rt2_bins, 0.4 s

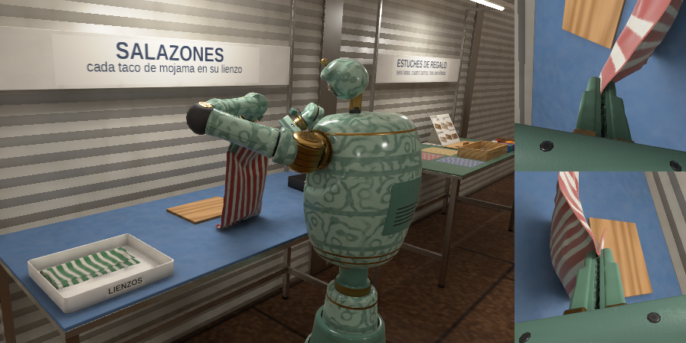R 469 -55 339, 40 71 -57, 81 2 59, 2. L 463 167 343, 56 1 -83, -83 -2 -56, 2. Base. Camera -756 1182 643, 71 -67 -24, -68 -73 2

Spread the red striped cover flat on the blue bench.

0 163 128 161 129 121 129 254 162 129 160 129 111 128 255 128 128 128
